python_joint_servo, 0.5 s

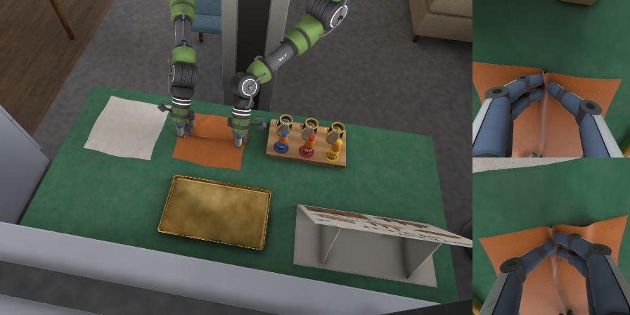R joints -14 -20 92 -20 -35 -148, 358 -172 16, -1 0 -100, -100 8 1, 0, tips 0 -2 144, 12 12 146, -12 12 146. L joints -42 -10 83 -36 -49 -118, 364 29 17, -1 0 -100, 100 3 -1, 4, tips 0 2 145, 12 -19 147, -12 -18 146. Torso joints 828. Base. Camera 980 108 979, -50 -7 -86, -18 98 2
right.servo_j([-0.249, -0.354, 1.598, -0.355, -0.616, -2.590])
right.gripper.move(0.000)
right.move_thumb(0.000, -0.002, 0.144)
right.move_index(0.012, 0.012, 0.146)
right.move_middle(-0.012, 0.012, 0.146)
left.servo_j([-0.733, -0.172, 1.453, -0.624, -0.850, -2.065])
left.gripper.move(0.004)
left.move_thumb(0.000, 0.002, 0.145)
left.move_index(0.012, -0.019, 0.147)
left.move_middle(-0.012, -0.018, 0.146)
torso.move(0.828)
base.move(0.000, 0.000, 0.000)

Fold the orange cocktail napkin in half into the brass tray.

right.servo_j([-0.246, -0.357, 1.607, -0.350, -0.621, -2.598])
right.move_thumb(0.000, 0.008, 0.139)
right.move_index(0.012, 0.003, 0.143)
right.move_middle(-0.012, 0.005, 0.143)
left.servo_j([-0.732, -0.174, 1.459, -0.621, -0.852, -2.069])
left.gripper.move(0.000)
left.move_thumb(0.000, -0.008, 0.139)
left.move_index(0.012, -0.007, 0.143)
left.move_middle(-0.012, -0.007, 0.143)
